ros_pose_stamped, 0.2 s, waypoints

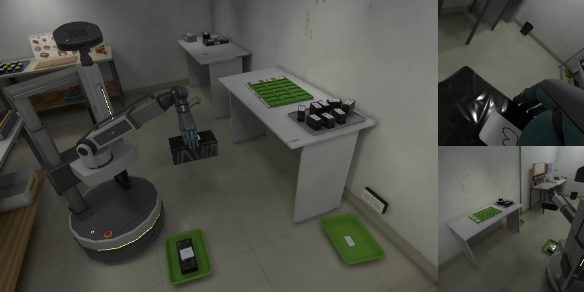R 636 251 888, -1 0 -100, 85 -52 -1, 93, tips 15 -15 120, 22 108 117, 4 107 122, -12 108 118, -28 97 101. Base. Camera 1466 -458 1587, -56 60 -57, 76 64 -8
pose: {position: {x: 0.6358, y: 0.2512, z: 0.8877}, orientation: {x: -0.873, y: -0.487, z: 0.003, w: 0.001}}
gripper: {position: 0.0931}
thumb: {thumb_x: 0.0154, thumb_y: -0.0150, thumb_z: 0.1203}
index: {index_x: 0.0216, index_y: 0.1076, index_z: 0.1175}
middle: {middle_x: 0.0041, middle_y: 0.1071, middle_z: 0.1219}
ring: {ring_x: -0.0124, ring_y: 0.1076, ring_z: 0.1178}
little: {little_x: -0.0284, little_y: 0.0972, little_z: 0.1008}
base: {forward: 0.0000, left: 0.0000, turn_left: 0.000}

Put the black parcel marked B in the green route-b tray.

pose: {position: {x: 0.6359, y: 0.2515, z: 0.8888}, orientation: {x: -0.873, y: -0.487, z: 0.004, w: 0.001}}
gripper: {position: 0.0924}
thumb: {thumb_x: 0.0122, thumb_y: 0.0018, thumb_z: 0.1222}
index: {index_x: 0.0216, index_y: 0.0955, index_z: 0.1215}
middle: {middle_x: 0.0042, middle_y: 0.1000, middle_z: 0.1230}
ring: {ring_x: -0.0121, ring_y: 0.1010, ring_z: 0.1198}
little: {little_x: -0.0284, little_y: 0.0972, little_z: 0.1010}
base: {forward: 0.0034, left: -0.0357, turn_left: -0.011}
